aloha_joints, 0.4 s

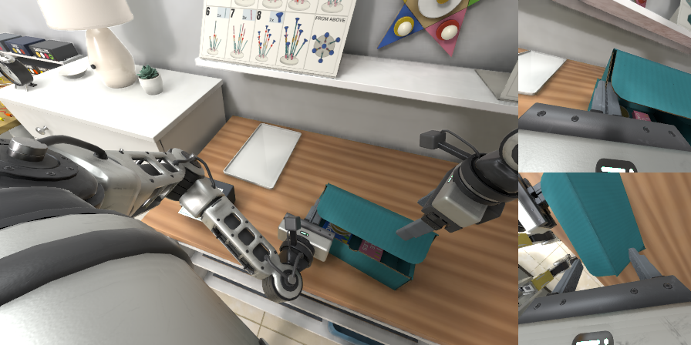R joints 108 21 -118 96 105 -56 -15, 461 -32 214, 9 19 -98, 99 -12 7, 83. L joints 43 33 -106 107 -48 -99 115, 435 137 126, 99 16 -3, 16 -99 6, 1. Torso joints 471. Base. Head 40 46. Camera 101 52 565, 53 45 -72, 64 -77 0
[0.755, 0.573, -1.849, 1.874, -0.845, -1.727, 2.010, 0.01, 1.880, 0.365, -2.060, 1.672, 1.829, -0.975, -0.267, 0.76, 0.471, 0.000, 0.000, 0.000, 0.698, 0.804]

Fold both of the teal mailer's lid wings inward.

[0.757, 0.576, -1.847, 1.881, -0.839, -1.725, 2.010, 0.00, 1.761, 0.025, -2.011, 1.254, 1.998, -1.239, -0.532, 0.76, 0.470, 0.000, 0.000, 0.000, 0.698, 0.804]
